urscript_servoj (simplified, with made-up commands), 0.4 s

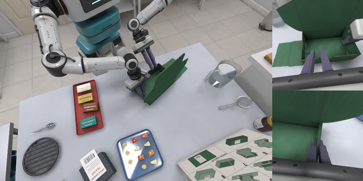R joints 79 25 -97 87 -118 69 68, 570 -103 796, 34 0 -94, 1 -100 0, 8. L joints 89 25 -113 123 -151 81 115, 491 61 867, 72 -5 -69, 1 -100 9, 19. Torso joints 339. Base. Camera 800 -338 1496, -36 29 -88, 68 73 -4
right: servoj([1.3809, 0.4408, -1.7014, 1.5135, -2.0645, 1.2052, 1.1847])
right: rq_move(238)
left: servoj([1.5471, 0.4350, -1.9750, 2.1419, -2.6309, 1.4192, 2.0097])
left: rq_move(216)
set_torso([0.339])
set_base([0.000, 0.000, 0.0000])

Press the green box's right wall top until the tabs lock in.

right: servoj([1.3664, 0.4384, -1.7080, 1.5020, -2.0744, 1.1863, 1.1849])
right: rq_move(254)
left: servoj([1.5141, 0.3227, -1.9575, 2.1015, -2.6719, 1.4678, 2.0929])
set_torso([0.340])
set_base([0.000, 0.000, 0.0004])
